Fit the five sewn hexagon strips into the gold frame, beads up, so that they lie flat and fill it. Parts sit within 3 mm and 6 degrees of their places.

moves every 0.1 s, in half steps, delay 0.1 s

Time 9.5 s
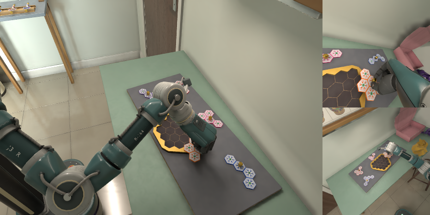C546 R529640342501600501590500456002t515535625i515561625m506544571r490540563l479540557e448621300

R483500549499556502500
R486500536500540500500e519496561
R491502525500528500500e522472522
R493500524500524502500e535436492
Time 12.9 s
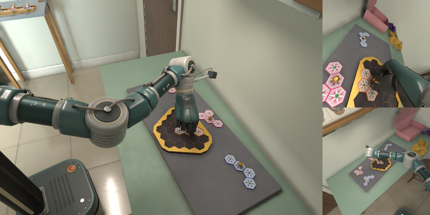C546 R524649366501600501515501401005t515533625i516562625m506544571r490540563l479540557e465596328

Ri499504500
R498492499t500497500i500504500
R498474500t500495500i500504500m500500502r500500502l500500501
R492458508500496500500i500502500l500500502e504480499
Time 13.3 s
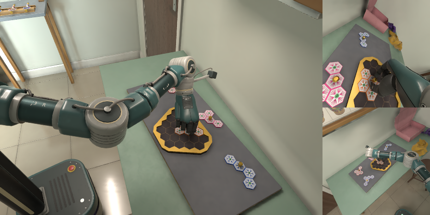C546 R524649366501600501515501401011t515530625i515567625m506544571r490540563l479540557e465596328

R473454531500484500500m500500502l500499502e505466495
R453458554500472500500m500500502r500500502l500500501e506464499
R439470572500462500500l500499501e506468507
R433482582500458502500e507462519
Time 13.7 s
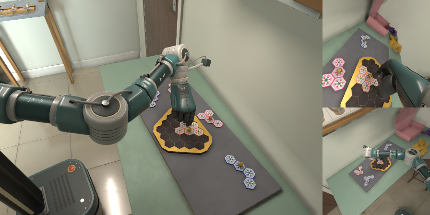C546 R519640372501600501526501403016t514526625i515569625m506544573r490540565l478539558e466590327

R432490584500456502500e507452527
R432492584500456500500e504452536
R432498584498456500500e502458541
R431502582500456502500e501474545
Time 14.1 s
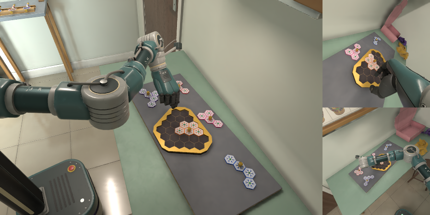C546 R505637390501600501556500417016t514526625i515569625m506544574r490540566l478539559e467580332

R433508580500458502500e496494544
R438512575500460500500e498506542
R446516566500466500500e496508542
R457518553500472502500e496506534
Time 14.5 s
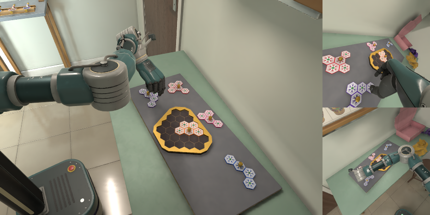C546 R491639407500600500579500439016t514526625i515569625m506544574r490540566l478539559e467577341

R469524534500480500500
R480522519500490500500
R490512509500496500500
hold
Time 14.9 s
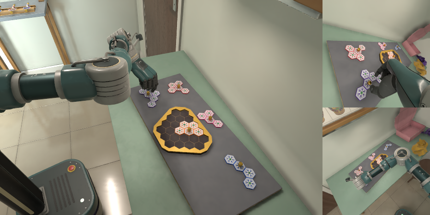C546 R484644416500600499588500452016t514526625i515569625m506544574r490540566l478539559e466579347

hold
R498508500502500500500t501502500i500499500
R499516502502498500500t500506500i500495500
R499522502
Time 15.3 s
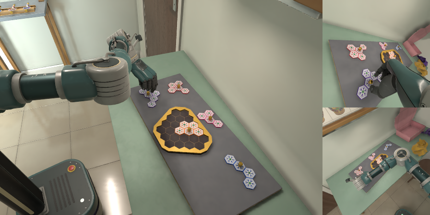C546 R484645416500600500588500452015t515526625i515569625m506544574r490540566l478539559e466580347

R498520500t500506500i500495500
R498514499t500505500i500495500
R498508500t500505500i500495500
Rt500505500i501495500
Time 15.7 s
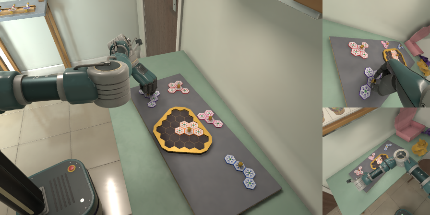C546 R484649416500600500588500453006t515533625i515563626m506544574r490540566l478539559e466582347

Rt500501500i501494500
Rt501504499i501496499m500500499r500500499
Rm500500498r500500498l501501499
R498496499i500498498m500500497l501501498
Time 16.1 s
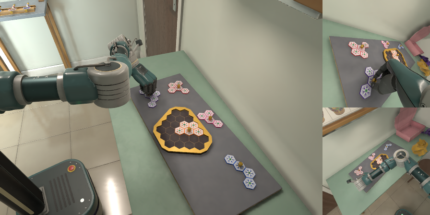C546 R484650416500600500588500453003t515534625i516560626m506544574r490540566l478539559e466582347

R499482494500492498500r500501498
R504466489500480498500
R509466477500462500500
R513474468500446500500
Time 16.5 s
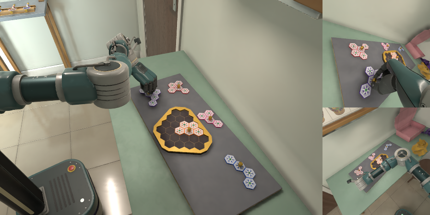C546 R485646415501600500591499459002t515535625i516560625m507544571r490541564l479540557e467580344

R515482461500440500500
R515488461500440500500e496476406
R516490463500440500500
R516490463500438500500
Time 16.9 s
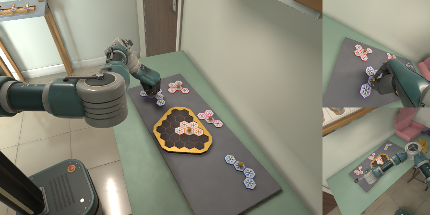C546 R488642407501600500600499501002t515535625i516561625m507544571r490541564l479540557e467575325

R516492463500438500500
R516494463502440500500
R516496463502440500500e474492426
R515496461500438500500
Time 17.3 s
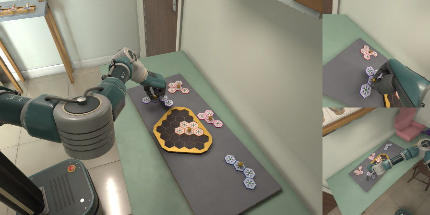C546 R492641399500600500589500546002t515535625i516561625m507544571r490541564l479540557e463574306

R515494461500438500500
R516496463500440500500
R518498463500440500500
R518498463500440500500
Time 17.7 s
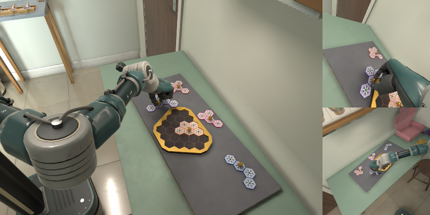C546 R496640391500600500559500581002t515535625i516561625m507544571r490541564l479540557e458573294

R516498463500440500500
R516500463500440500500
R516500465500438500500e506516507
R514502464500436500500e508512515
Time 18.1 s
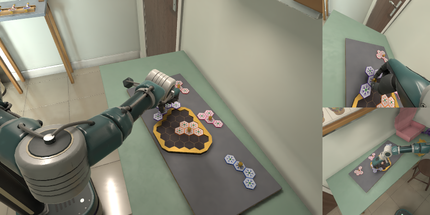C546 R500640383500600500518500598002t515535625i516561625m507544571r490541564l479540557e456576290

R514502464500438500500
R516504463500438500500
R516504463500438498500
R514508464500440498500
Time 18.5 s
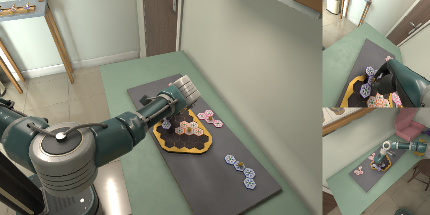C546 R504641374500600500472500596002t515535625i516561625m507544571r490541564l479540557e458579295

R511514471500450500500
R507520480498462500500
R502514489498478500500
hold
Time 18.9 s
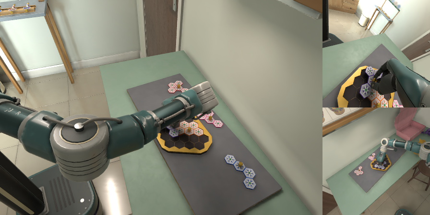C546 R507644368500600501438499579002t515535625i516561625m507544571r490541564l479540557e462582303

hold
hold
R497504497497496495500e500490502
R494508493496492491500
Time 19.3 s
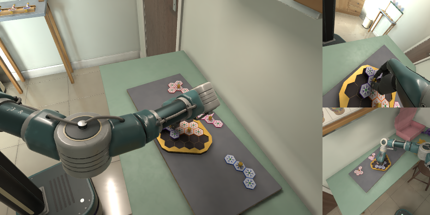C546 R507645368499600500436499577002t515535625i516561625m507544571r490541564l479540557e462583304

R495506495498494492500
R498506499
R496508501
R497506503t499503499m500500499r499500499l500500499
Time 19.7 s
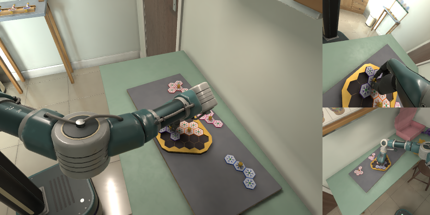C546 R507647366504600499433504574002t515535625i516561625m507544571r490541564l479540557e462581303

R496504501500498500500
R496504501
R496504501500498500500
hold
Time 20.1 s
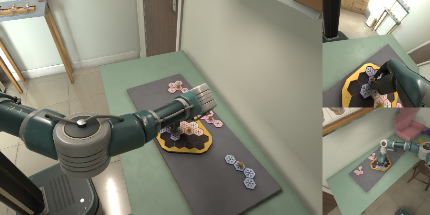C546 R507648367504600499432504574002t514535625i516560625m507544571r490541563l479540557e462582303

hold
R496500501
R494500501498498500500
R496504501
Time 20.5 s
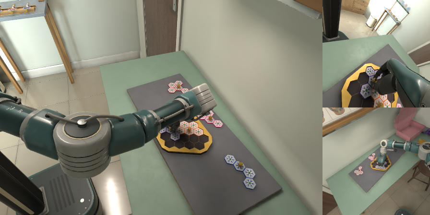C546 R507648367504600499432504573002t514535625i516560625m507544571r490541563l479540556e462582303

R498508500
R498506500t501504499
hold
hold
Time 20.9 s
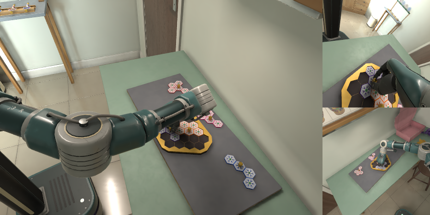C546 R507649367504600498431504573002t514535625i516560625m507544571r490541563l479540556e462583304

Ri500498500
R498504499t500502500i500499500
Rt500499500i500501500
hold
Rt500498500i500502500
Rt500498500i500503500
Rt500497500i499505500
Rt500497500i499506501
Rt500496500i499507501
Rt501491499i499511501m500500502r500500502l500500501
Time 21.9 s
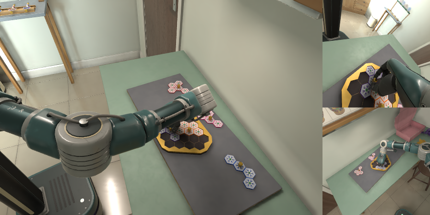C546 R507649367504600498431504573007t514531625i516562624m507544571r490541563l479540556e462583304

R496496501t501494499i499513501l500500502
R496478501i499513502l500499502
R498462511500504500500t500500501i499509501m500500502r500500502l500500501
R504454536500514500500i500497500l500500501
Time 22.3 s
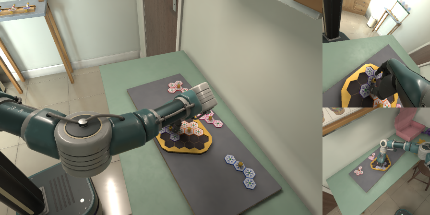C546 R507646367504600498432504573020t515524624i515575626m507544572r490540565l478539558e462582304

R510456566500522500500t500501500i500493499l501500501
R513468589502528500500
R515480599502532501500i500496500e516492558
R514490602500536502500
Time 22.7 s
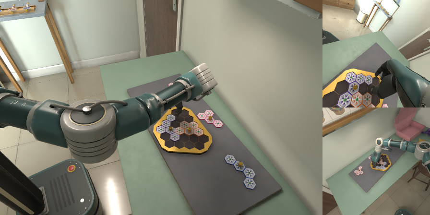C546 R510639382503600498445503584016t515525624i515570625m507544574r490540566l479539559e464580310

R514492603502536500500
R516498603502536500500
R516502601502534500500
R515508599502534500500
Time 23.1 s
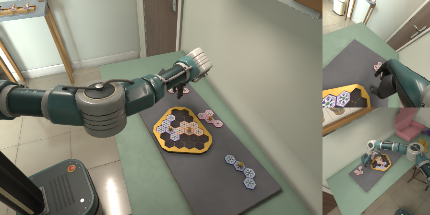C546 R514638405500600498470502595016t515525624i515569625m507544574r490540566l479539559e467579324

R514512593502532500500e500506576
R511518580502528500500e496506569
R507520564501522498500
R504524542501516498500
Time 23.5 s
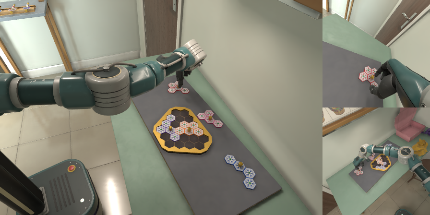C546 R517641424499600499491501600016t515525624i515569625m507544574r490540566l479539559e467580340

R502524524502510500500
R500512510
hold
hold
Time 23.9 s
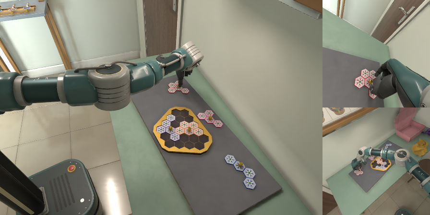C546 R518645429499600500498500600016t515525624i515569625m507544574r490540566l479539559e466583346

hold
R498500499
R496502499t500502500i500495500
R494508499501498498500t500503500i500494500
R494516499
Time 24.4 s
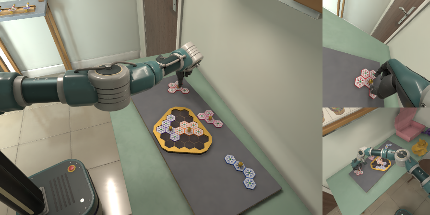C546 R518645428500600500497500600014t515526624i515567626m507544574r490540566l479539559e466583346

R496520501500498500500t500504500i501494500
R496518501i501494500
R496512501t500503500i501494500
R496506499t500503500i501494500
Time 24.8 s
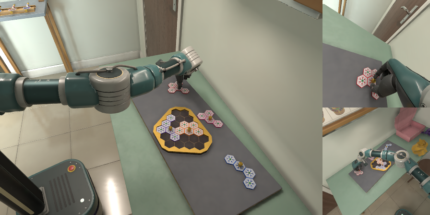C546 R518649429500600500496500600007t515530624i516560626m507544574r490540566l479539559e466585346

Rt500504500i501494500
Rt500499500i500498499
Rt500502499i500496498m500500499r500500499l500500499
Rm500500498r500500498l500500498
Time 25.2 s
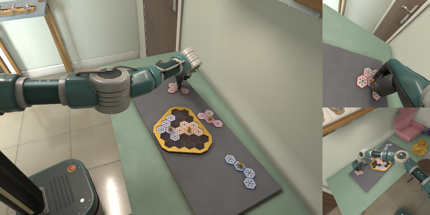C546 R518650429500600501496499600005t515530624i516557626m507544574r490540566l479539559e466586346

Rt500505499i500496499m500500497r500500497
Rl500500498
R497486497500502498500
R498470492500508498500
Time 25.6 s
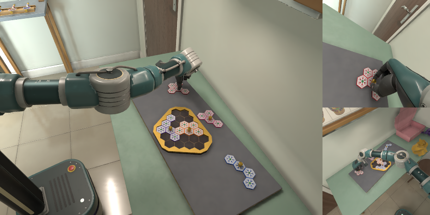C546 R518650428500600500496500600004t515531624i516557626m507544571r490540563l478540557e466586346

R496462476500524500500e510464456
R496466458500542500500e509448428
R495474444502552500500
R492482440502556501500
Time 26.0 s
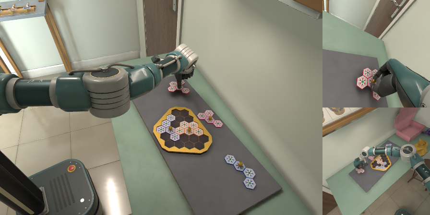C546 R518643422501600500519500598004t515531624i516557626m507544571r490540563l478539557e468578335

R492488442500556502500
R495490444500556502500
R495492444500556502500e489470453
R492494442499558502500e490496449
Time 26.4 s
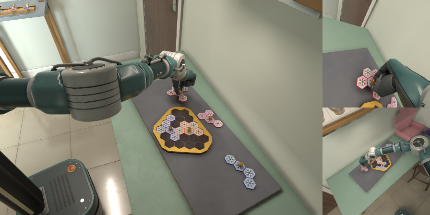C546 R517641408500600501557499582004t515531624i516557626m507544571r490540563l478539557e466565321

R494498440498558500500e493512454
R497498443500558500500
R497502443500558500500
R497502443498556500500
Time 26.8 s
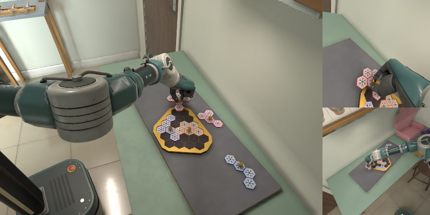C546 R517640395500600501587499550004t515531624i516557626m507544571r490540563l478539557e464565311

R496506441498556500500
R495508444498554500500e496498491
R496516456498542500500
R498520474500528500500
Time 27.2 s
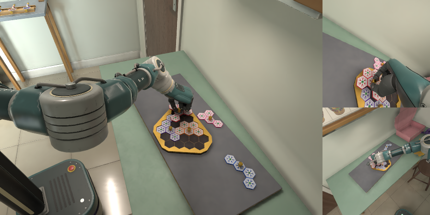C546 R516642383500600500599500512004t515531624i516557626m507544571r490540563l478539557e462565306

R497516488500514502500
R497506497498504500500
hold
hold
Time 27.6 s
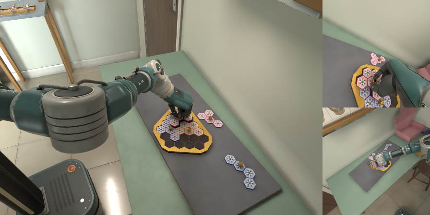C546 R516645380500600500600500502004t515531624i516557626m507544571r490540563l478539557e462566306

R501502504501504498500
R505504505505506497500
R503506503t502503500m500500499
R500506500
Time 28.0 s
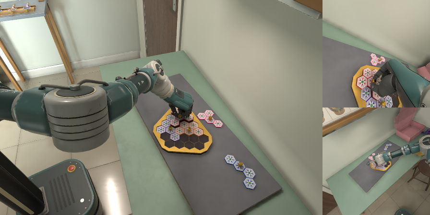C546 R517646381501600502600499500004t515531624i516557626m507544571r490540563l478539557e463567307

R498506500
R498506500
R498506500
R498506500
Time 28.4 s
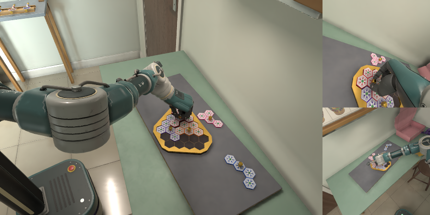C546 R517647381502600502600498500004t516531625i516556626m507544570r490540563l478539557e463568307

Rt500504499
R496504501
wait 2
R498504499500494500500
R500502498500490500500
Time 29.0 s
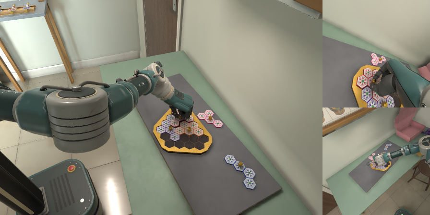C546 R517648381502600502600498500004t516531625i516556626m507544570r490540563l478539557e463568308

R500508498
R498514500
R496508501500498498500
hold
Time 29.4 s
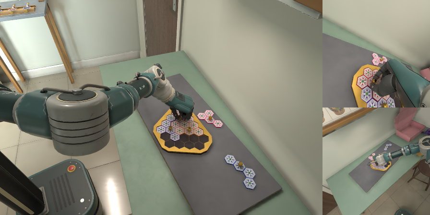C546 R518649381502600503600498504004t515531625i516556626m507544570r490540563l478539557e463569307

R496504501
hold
Rt500503499i501497499
R496506501t500501500i500499500
R496508501t500499500i500501500
Rt500498500
Ri500502500
Rt500496500i499503500
Rt500494500i499508500m500500501r500500501
Rt500493501i499511500m500500502r500500502l500500502
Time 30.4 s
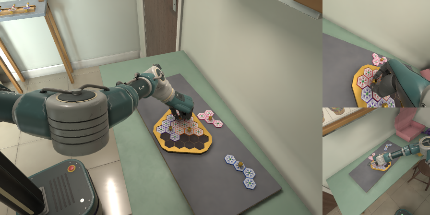C546 R518649381502600503600498505005t515531624i516557625m507544570r490540563l478539557e463569307

Rt500493501i499511500
Rt500491501i499512500m500500502r500500502
R496504499t500489501i499511500l501500501
R496496499t500488501m499500502
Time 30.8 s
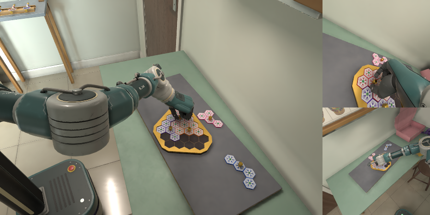C546 R518649381502600503600498505013t515528624i515567625m507544572r490540565l478539559e463569307

R494478499t501493501i500506500
R502458501500492500500t500499501i500498501e496482493
R527446502498474500500t500505500e493476487
R547454499499456502500t500505500i500496500e493482487
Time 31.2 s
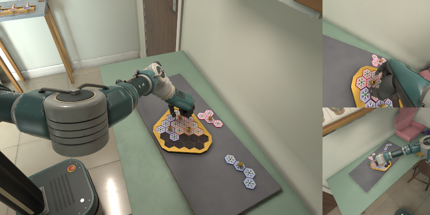C546 R518645381502600502600498507025t515520625i515576625m506544574r490540566l479539559e462567306

R559470498499446502500
R564482501500444500500t500501500i500498500
R558492503500446498500t500502500i500498500
R556498501500450498500t500503499i500497499m500500499r500500499l500500499
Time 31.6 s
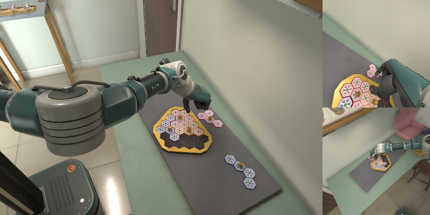C546 R531638381499600501590500543018t515525625i515572625m506544574r490540566l479539559e462565305

R556506501499450496500t499500500i500499500m500500501r500500501l500500501
R554516502497450497500t500501500i500498500m500499500r500500501e517570545
R541526500498460499500t500502500i500498500m500500499r500500499l500500499
R520534499500476500500m500500497r500500497
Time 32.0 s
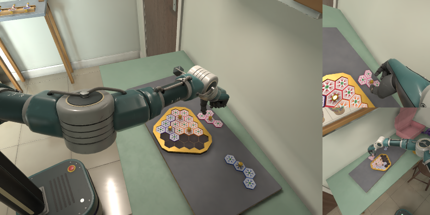C546 R543639381500600500568500573016t515526624i515571625m506544574r490540566l479539560e465575312

R506524499501488498500t500498500i500499500m500500501r500500499l501500500
R498510499m500500502r500500501l500500501
hold
Rt500499500l500500501
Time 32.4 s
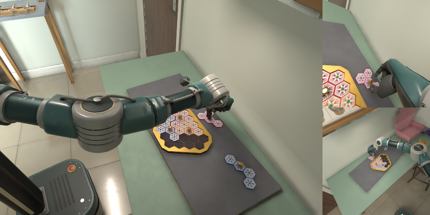C546 R547645381500600500559500581015t515526624i515569625m506543574r490540565l479539559e466582317

hold
R496502501t500505500i500495500
R494508501500498500500
R492514500t500505500i500495500
R494518499t500504500i500495500
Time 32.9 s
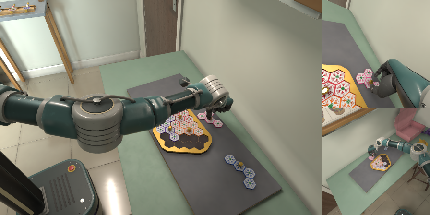C546 R546646381500600500558500581011t515528624i515566625m506543574r490540566l479539560e466582317

R496516501t500504500i500495500
R496510501t500504500i500495500
R496504501t500504500i501495500
Rt500505500i501495500
